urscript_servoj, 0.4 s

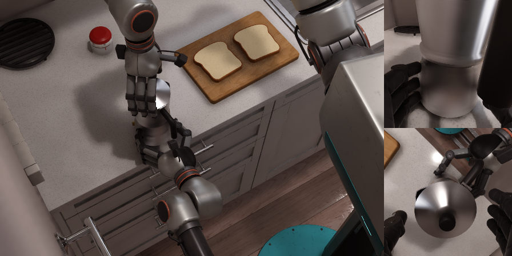R joints -21 135 4 109 -45 61 133, 450 -365 185, -6 11 -99, 47 88 7, 111, tips 0 -67 144, 23 62 146, 0 62 146, -23 63 146. L joints 58 -2 -87 80 -144 9 -68, 447 -336 37, 20 -96 -17, -98 -20 0, 78, tips 0 51 145, 23 -43 147, 0 -44 147, -23 -44 147. Torso joints 716. Base. Camera 569 312 1162, -16 -49 -86, -96 28 2
servoj([-0.3680, 2.3487, 0.0744, 1.9001, -0.7831, 1.0695, 2.3203]) # right
rq_move(31) # right
set_thumb([0.000, -0.067, 0.144]) # right
set_index([0.023, 0.062, 0.146]) # right
set_middle([0.000, 0.062, 0.146]) # right
set_ring([-0.023, 0.063, 0.146]) # right
servoj([1.0129, -0.0303, -1.5205, 1.3978, -2.5130, 0.1500, -1.1863]) # left
rq_move(97) # left
set_thumb([0.000, 0.051, 0.145]) # left
set_index([0.023, -0.043, 0.147]) # left
set_middle([0.000, -0.044, 0.147]) # left
set_ring([-0.023, -0.044, 0.147]) # left
set_torso([0.716])
set_base([0.000, 0.000, 0.0000])

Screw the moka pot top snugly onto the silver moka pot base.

servoj([-0.4410, 2.3041, 0.2520, 1.8650, -0.9197, 1.2350, 1.6363]) # right
rq_move(30) # right
set_thumb([0.000, -0.065, 0.145]) # right
set_index([0.023, 0.064, 0.147]) # right
set_middle([0.000, 0.063, 0.146]) # right
set_ring([-0.023, 0.064, 0.147]) # right
servoj([1.0114, -0.0304, -1.5192, 1.3988, -2.5132, 0.1514, -1.1864]) # left
rq_move(127) # left
set_thumb([0.000, 0.042, 0.145]) # left
set_index([0.023, -0.038, 0.147]) # left
set_middle([0.000, -0.039, 0.146]) # left
set_ring([-0.023, -0.038, 0.146]) # left
set_base([0.000, 0.000, 0.0001])
